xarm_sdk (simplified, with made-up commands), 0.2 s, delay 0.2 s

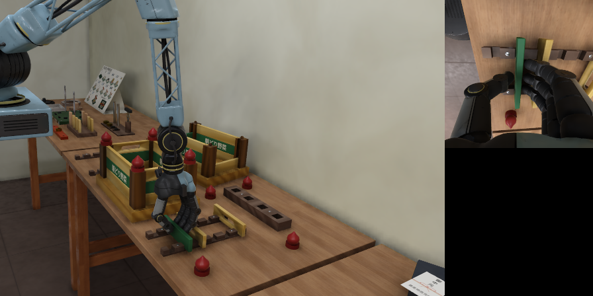R 463 -322 52, 9 0 -100, 100 -2 9, 18, tips 0 -22 176, 30 19 178, 0 19 178, -30 19 178. Base. Camera -97 -1284 648, 57 77 -30, 82 -57 7
arm.set_servo_cartesian([462.7, -322.2, 51.8, 175.0, 0.1, 89.0])
arm.set_gripper_position(100)
arm.move_thumb(0.0, -21.9, 175.9)
arm.move_index(30.3, 19.2, 178.3)
arm.move_middle(0.0, 19.3, 178.1)
arm.move_ring(-30.3, 18.9, 178.4)
base.move(0.0, 0.0, 0.0)

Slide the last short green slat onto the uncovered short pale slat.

arm.set_servo_cartesian([462.6, -322.1, 51.9, 175.0, 0.1, 88.9])
arm.set_gripper_position(35)
arm.move_thumb(0.0, -15.4, 175.9)
arm.move_index(30.3, 11.7, 178.3)
arm.move_middle(0.0, 12.8, 178.1)
arm.move_ring(-30.3, 10.8, 178.5)
